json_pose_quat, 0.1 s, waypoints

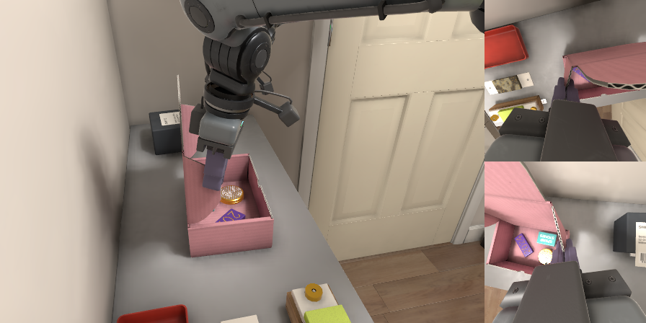R 505 -253 153, 56 18 -81, 30 -95 0, 6. L 523 -7 172, 18 -7 -98, -39 -92 0, 6. Camera 581 469 497, -18 -83 -52, -98 21 0
{"right": {"position": [0.505, -0.253, 0.153], "rotation": [0.047, -0.940, -0.144, -0.306], "gripper": 0.006}, "left": {"position": [0.523, -0.007, 0.172], "rotation": [0.018, 0.976, -0.197, 0.093], "gripper": 0.006}}

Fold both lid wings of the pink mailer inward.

{"right": {"position": [0.505, -0.242, 0.153], "rotation": [0.026, -0.947, -0.081, -0.308], "gripper": 0.000}, "left": {"position": [0.522, -0.012, 0.172], "rotation": [0.012, 0.987, -0.132, 0.094], "gripper": 0.000}}
